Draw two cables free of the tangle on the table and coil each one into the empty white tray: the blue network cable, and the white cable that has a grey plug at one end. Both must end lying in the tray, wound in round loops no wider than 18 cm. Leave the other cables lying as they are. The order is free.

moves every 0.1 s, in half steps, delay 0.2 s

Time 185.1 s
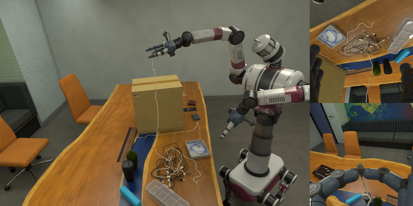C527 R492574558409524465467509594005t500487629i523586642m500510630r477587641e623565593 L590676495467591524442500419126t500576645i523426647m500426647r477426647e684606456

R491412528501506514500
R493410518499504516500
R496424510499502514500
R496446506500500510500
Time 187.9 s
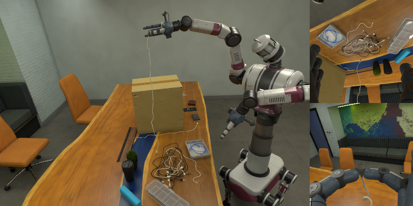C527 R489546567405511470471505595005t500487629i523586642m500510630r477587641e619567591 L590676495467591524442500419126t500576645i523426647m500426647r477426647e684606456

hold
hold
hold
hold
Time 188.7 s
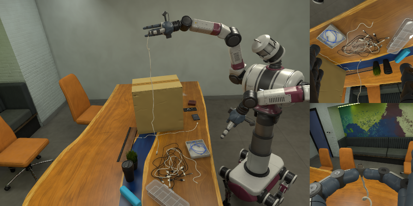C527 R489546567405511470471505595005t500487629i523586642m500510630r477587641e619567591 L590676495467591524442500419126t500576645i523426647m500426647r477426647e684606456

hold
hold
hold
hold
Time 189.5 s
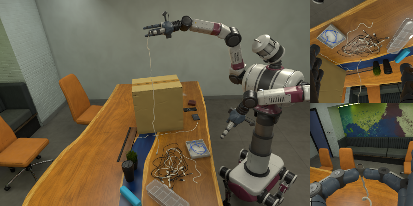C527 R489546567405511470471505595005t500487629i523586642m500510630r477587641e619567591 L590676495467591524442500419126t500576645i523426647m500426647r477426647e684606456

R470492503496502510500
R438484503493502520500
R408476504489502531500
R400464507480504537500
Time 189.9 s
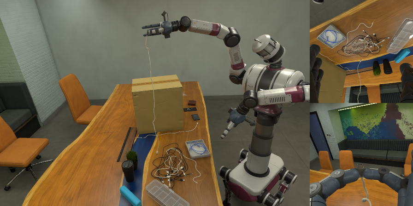C527 R485544567404506471471506596005t500487629i523586642m500510630r477587641e617567591 L591676495466591524442500419126t500576645i523426647m500426647r477426647e684606456

R427450513464502532500
R463440510447494520500
R496446510426486503500
R510466502413480486500
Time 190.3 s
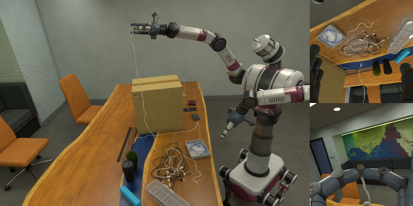C527 R468536569406479474470518594005t500487629i523586642m500510630r477587641e598575599 L590676495467591524442500419126t500576645i523426647m500426647r477426647e684606456

R502504498409476474500
R488538491409474468500e502500494
R476562495410476464500e496502506
R476570495412480462500e496502502
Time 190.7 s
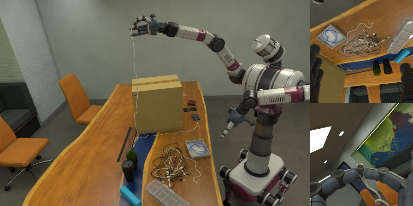C527 R468532569407474475464572559005t500487629i523586642m500510630r477587641e595576600 L591676495466591524442500419126t500576645i523426647m500426647r477426647e684606456

R482568497410480460500e498500508
R490560494410482462500e499498512
R492550496409484466500e504498498
R494542498407486468500e507498486
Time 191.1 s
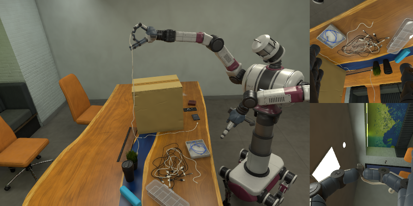C527 R464547568405483475484599493005t500487629i523586642m500510630r477587641e594577601 L590676495467591524442500419126t500576645i523426647m500426647r477426647e684606456

R496526500405486470500
R498512500405488470500
R500502502405488470500
R502498502405488472500
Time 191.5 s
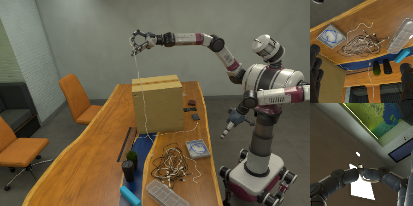C527 R462554568404487475509571431005t500487629i523586642m500510630r477587641e595576600 L590676495467591524442500419126t500576645i523426647m500426647r477426647e684606456

R502492500405486474500
R504486500405484476500
R506478502405484476500
R506472502405484478500
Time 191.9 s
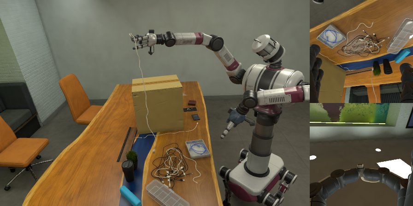C527 R463553568404488474526505404005t500487629i523586642m500510630r477587641e594576603 L590676495467591524442500419126t500576645i523426647m500426647r477426647e684606456

R506468502405486478500
R506468502405486478500
R506470500405484480500
R506474502405484480500
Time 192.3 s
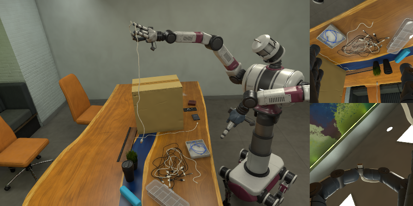C527 R464547568405484473531437428005t500487629i523586642m500510630r477587641e594576605 L590676495467591524442500419126t500576645i523426647m500426647r477426647e684606456

R504484502405484476500
R504494500405482474500
R502500498407482472500
R500500500407482472500
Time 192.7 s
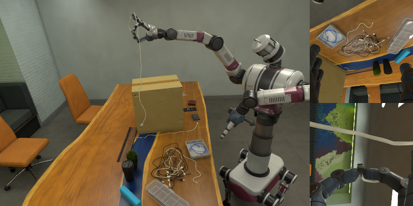C527 R465543569405481474524404483005t500487629i523585642m500510630r477587641e594576604 L590676495467591524442500419126t500576645i523426647m500426647r477426647e684606456

R496504498405482472500
R494512498405482472500
R494528498407484470500
R492544500408488466500
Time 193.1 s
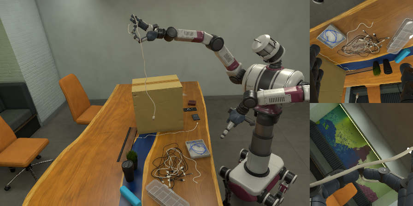C527 R465543569405482475499420560005t500487629i523585642m500510630r477587641e594576603 L590676495467591524442500419126t500576645i523426647m500426647r477426647e684606456

R490556498408490464500
R490564496410490462500
R490566498410490462500
R490562500408490462500
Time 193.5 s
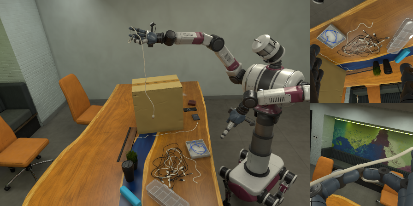C527 R463553568404489476479479596005t500487629i523585642m500510630r477587641e594576601 L591676495467591524442500419126t500576645i523426647m500426647r477426647e684606456

R492556500408492466500e479506555
R496548498407496468500e470512581
R498534502405498468500
R500524500405498470500
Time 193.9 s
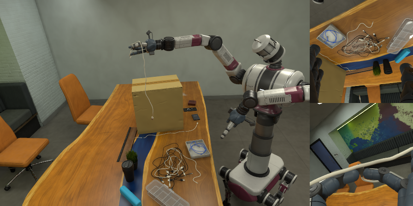C527 R461566567403497475477551583005t500487629i523585642m500510630r477587641e592577607 L591676494467591524442500419126t500576645i523426647m500426647r477426647e684606456

R502514498405498472500
R502506498405498470500
R500500502405498470500
R500496502405498474500
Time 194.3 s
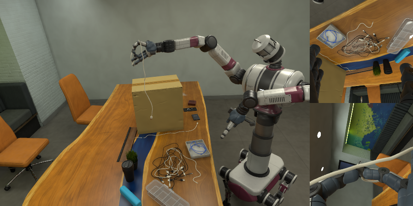C527 R461571567403500475493596528005t500487629i523585642m500510630r477587641e587580619 L591676495467591524442500419126t500576645i523426647m500426647r477426647e684606456

R500490500405498476500
R500486500403498475500
R500484500403500475500
R500482502403500475500
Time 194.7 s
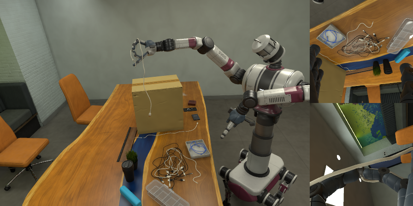C527 R461569567404500473512590458005t500487629i523585642m500510630r477587641e584584624 L590676495467591524442500419126t500576645i523426647m500426647r477426647e684606456

R502482500403498475500
R502484500403496475500
R502484500403496475500
R500486502407498476500e492510504
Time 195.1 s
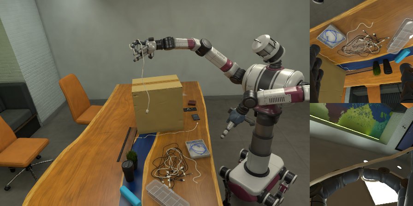C527 R461566567404498473524537410005t500487629i523585642m500510630r477587641e580588627 L590676495467591524442500419126t500576645i523426647m500426647r477426647e684606456

R500490500427498481500
R500494498447498487500
R500496498458498490500e486522505 L500500500
R502498496460498490500e472544509
